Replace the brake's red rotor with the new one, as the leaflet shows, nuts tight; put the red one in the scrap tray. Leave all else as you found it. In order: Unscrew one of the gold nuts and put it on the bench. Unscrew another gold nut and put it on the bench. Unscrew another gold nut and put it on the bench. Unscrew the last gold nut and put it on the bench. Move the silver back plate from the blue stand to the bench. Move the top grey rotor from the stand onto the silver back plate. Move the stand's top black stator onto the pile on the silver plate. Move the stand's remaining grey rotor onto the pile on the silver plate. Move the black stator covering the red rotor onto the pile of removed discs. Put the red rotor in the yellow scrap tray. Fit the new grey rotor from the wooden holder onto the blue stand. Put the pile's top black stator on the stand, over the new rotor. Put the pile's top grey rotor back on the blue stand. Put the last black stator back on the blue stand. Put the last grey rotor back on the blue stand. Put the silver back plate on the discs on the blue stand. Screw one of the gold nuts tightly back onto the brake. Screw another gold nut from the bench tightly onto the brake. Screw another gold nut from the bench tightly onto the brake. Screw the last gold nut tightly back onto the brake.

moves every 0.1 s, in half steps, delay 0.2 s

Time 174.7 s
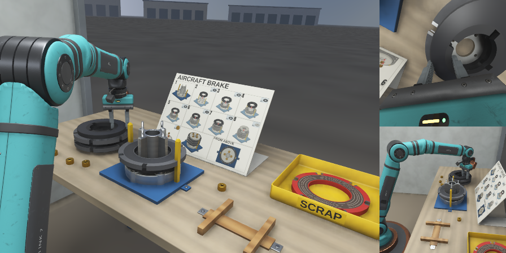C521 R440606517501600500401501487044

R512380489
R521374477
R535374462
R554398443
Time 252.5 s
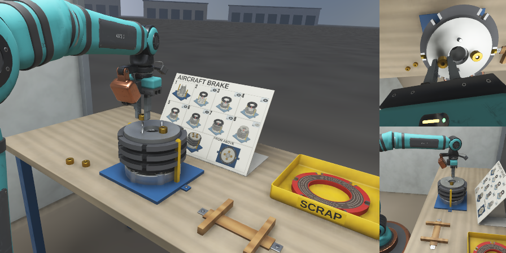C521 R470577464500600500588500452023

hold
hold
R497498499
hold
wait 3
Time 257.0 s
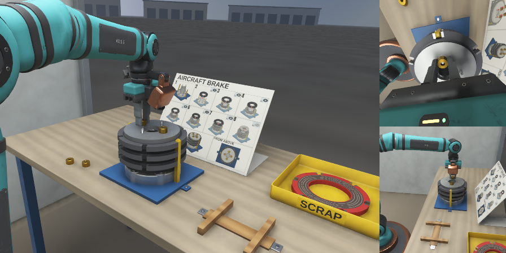C521 R469581464500600500560500580023

hold
R499500498500454500510
R499500498500408500508
R499500498500372500500
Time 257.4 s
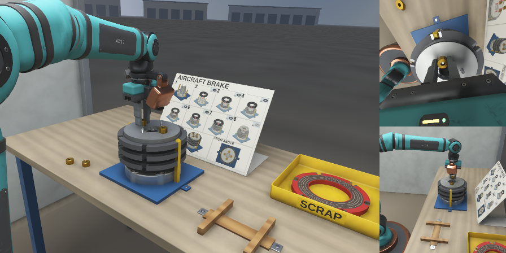C521 R469581464500600500563500578023

R499498498500366500500
R499496498500364500500
R500496498500364500500
R500496498500364500500
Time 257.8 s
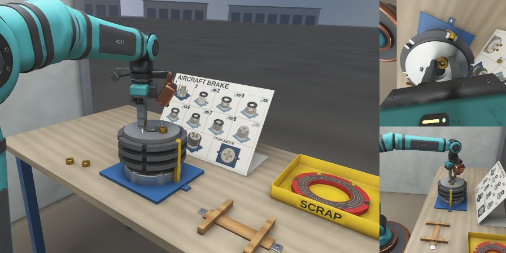C521 R469582464500600500496500600031

R499498497500364500500
R499498497500364500500
R499498499500364500500
R499496498501366502500
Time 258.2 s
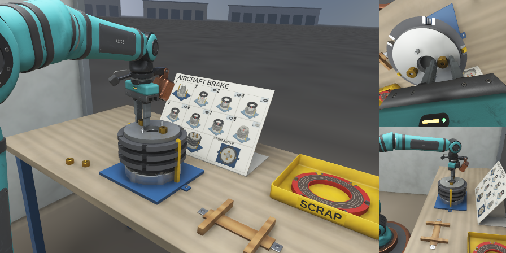C521 R469582464500600500424501565031

R499496498501366502500
R500498498500364502500
R500498498500364500500
R500498498500364500500
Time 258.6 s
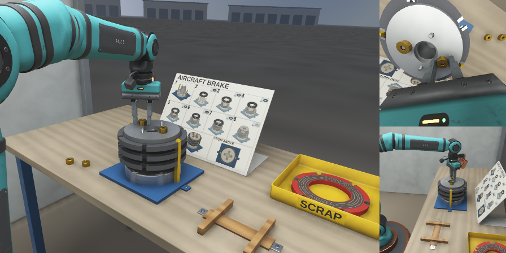C521 R469581464500600500400500490031

R501496498500364500500
R500496497500364500500
R499498499500364500500
R499498498500366500500
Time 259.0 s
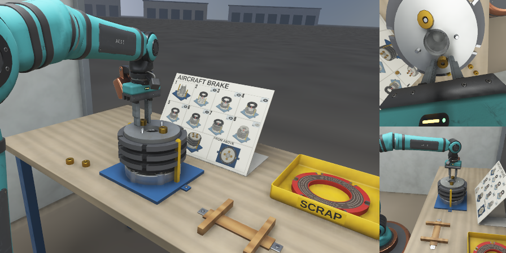C521 R469581464500600500439500420031

R500498500500366500500
R500498498500366500500
R500498498500364500500
R499496498500368500500
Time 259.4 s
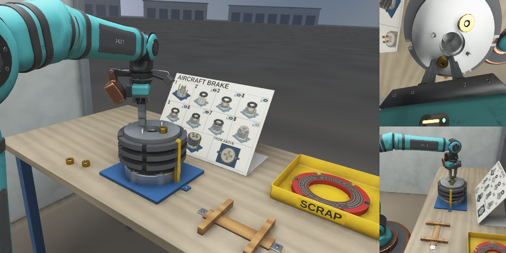C521 R469581464500600500516500401031

R498496499500404500500
R498498499500454500469
R499498499500526500500
R500498497500584500500
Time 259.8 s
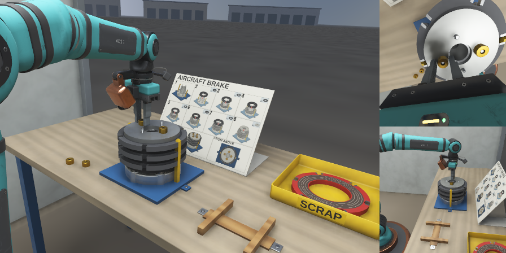C521 R469581464500600500573501432031

R499498499500620500500
R498498499500634500500
R498498499500636500500
R498498499500636500500
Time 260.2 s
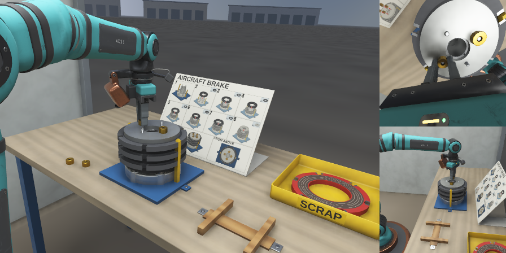C521 R469581464500600500539500408023

R500498498500636500500
R500498498500636500500
R499498498500636500500
R499498498500636500500
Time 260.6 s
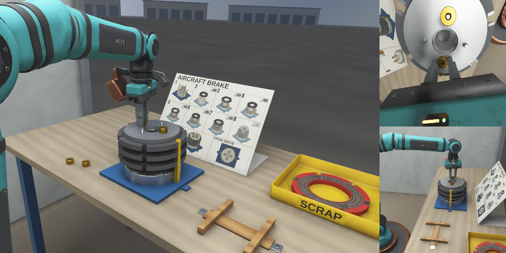C521 R469581464500600500459500409023

R499498499500636500500
R498498499500636500500
R498498499500636500500
R499498498500634500500
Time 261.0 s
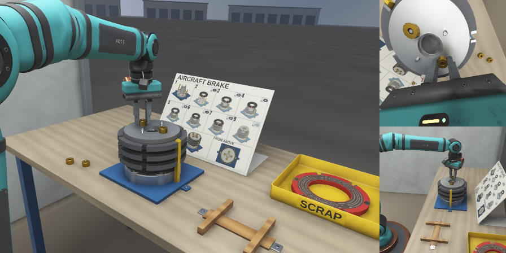C521 R469581464500600500405500468023

R498498498500634500500
R500498498500636500500
R499498498500636500500
R499498498500636500500
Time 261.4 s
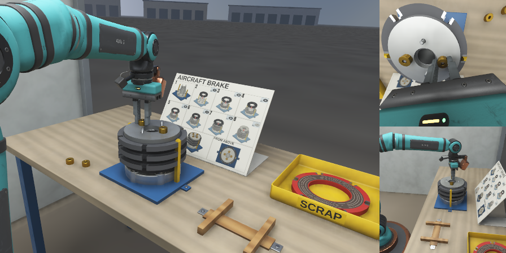C521 R469581464500600500411500546023

R499498499500636500500
R498498499500636500500
R498498499500636500500
R498498498500636500500
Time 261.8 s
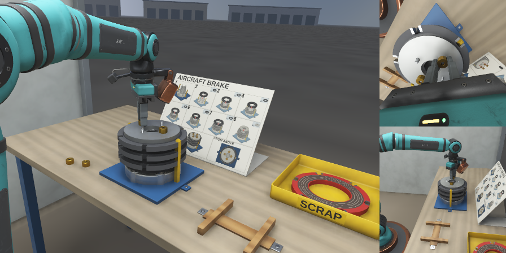C521 R469581464500600500464500593023

R498498498500632500500
R498498499500598500500
R499498498500552500510
R499498498500482500508
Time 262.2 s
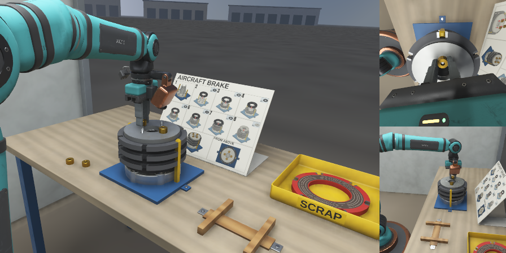C521 R469582464500600500551500586023

R499498498500422500500
R499498498500382500500
R499498498500368500500
R499498498500364500500
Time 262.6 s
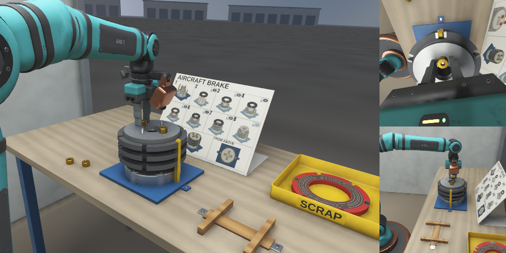C521 R469582464500600500548500588031

R500498498500364500500
R500498498502364500500
R499498497502364501500
R499496497502364501500
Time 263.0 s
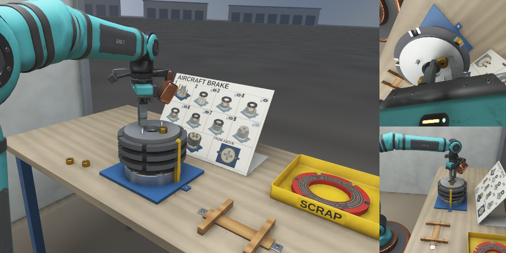C521 R469582464500600499460501592031

R498496499500364500500
R500498500500366500500
R499498498500366500500
R500498498500364500500
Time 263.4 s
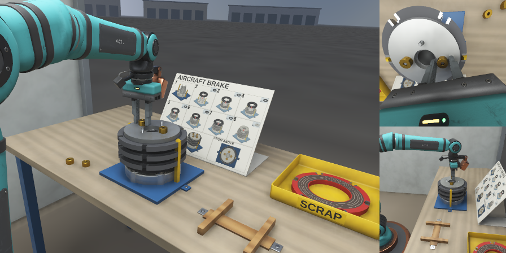C521 R469581464500600500406500534031

R500496498500364500500
R500498498500364500500
R501498498500364500500
R499498497502364501500
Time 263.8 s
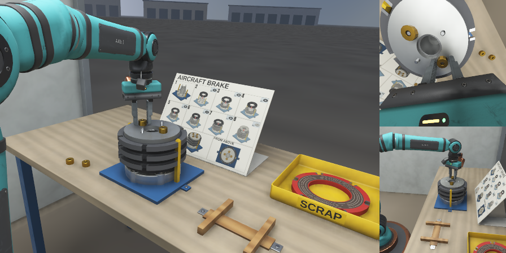C521 R469581464500600500411500455031

R499498499501364501500
R499498498500366500500
R499498498500366500500
R500498498498364500500
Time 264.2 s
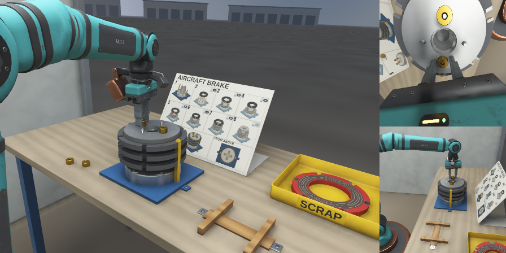C521 R469582464500600501472501404031

R500498498498364500500
R500498498500366500500
R498498499500398500500
R500496497500440500500
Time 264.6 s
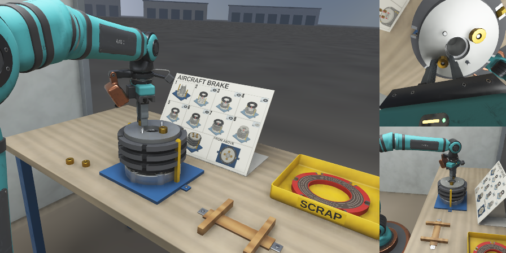C521 R469582464500600500551500414031

hold
hold
R499498498
R499498498500502500469
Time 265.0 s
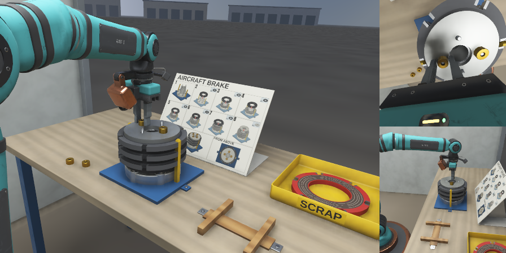C521 R469582464500600500578500438031

R499498498500534500500
R499498498500578500500
R499498498500616500500
R498498499500632500500
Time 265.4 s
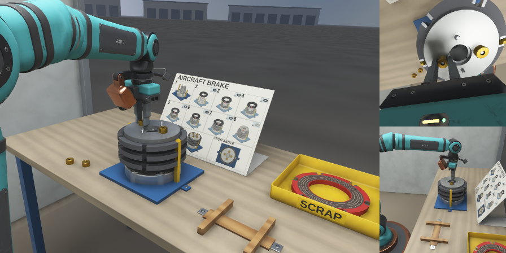C521 R469582464500600500572500430023

R498498499500634500500
R498498499500636500500
R500498498500636500500
R500498498500636500500
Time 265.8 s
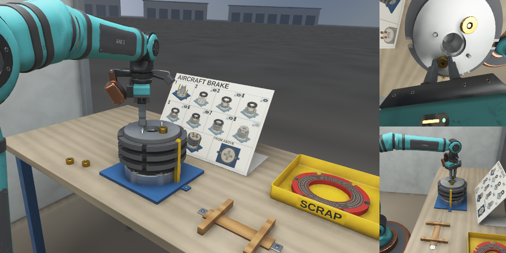C521 R469582464500600500503500400023

R499498498500634500500
R499498498500634500500
R499498498500636500500
R498498499500636500500
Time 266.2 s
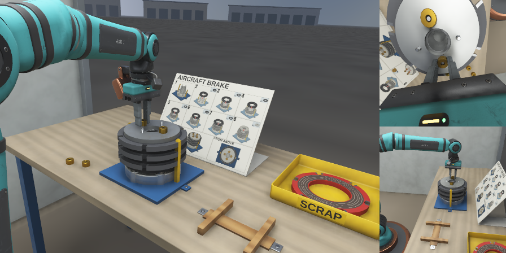C521 R469582464500600500429500429023

R498498499500636500500
R499498498500636500500
R498498498500636500500
R500498498500636500500
